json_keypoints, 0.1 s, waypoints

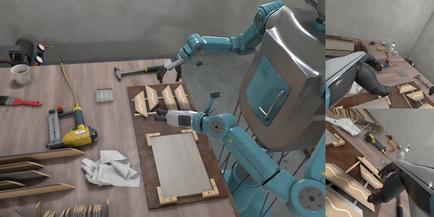R 385 -365 938, 4 0 -100, 100 2 4, 68, tips 15 6 125, 21 89 126, 4 89 125. L 477 20 1112, 2 -82 -57, -100 -1 -1, 68, tips 16 -6 124, 21 -88 125, 4 -89 125. Base. Camera 684 663 1784, -19 -69 -70, -98 19 8
{"right": {"points": [379.7, -364.7, 1058.3, 340.5, -365.4, 936.6, 428.6, -364.0, 940.2], "thumb": [15.2, 5.5, 124.6], "index": [21.1, 88.7, 125.8], "middle": [4.1, 88.6, 125.3]}, "left": {"points": [474.9, 118.3, 1180.4, 433.0, 19.2, 1111.5, 520.8, 20.5, 1112.2], "thumb": [15.5, -5.8, 123.9], "index": [21.0, -88.5, 125.2], "middle": [4.2, -88.7, 125.3]}, "base": [0.0, 0.0, 0.000]}

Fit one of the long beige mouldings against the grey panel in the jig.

{"right": {"points": [383.6, -358.0, 1053.0, 339.3, -358.1, 933.0, 427.8, -358.1, 933.0], "thumb": [15.4, 5.4, 124.1], "index": [21.1, 89.4, 125.8], "middle": [4.1, 89.1, 125.3]}, "left": {"points": [475.1, 127.0, 1167.9, 433.9, 21.4, 1109.0, 521.1, 23.0, 1109.7], "thumb": [15.4, -6.4, 124.7], "index": [21.1, -87.6, 125.3], "middle": [4.1, -89.0, 125.3]}, "base": [-0.5, -0.3, 0.000]}
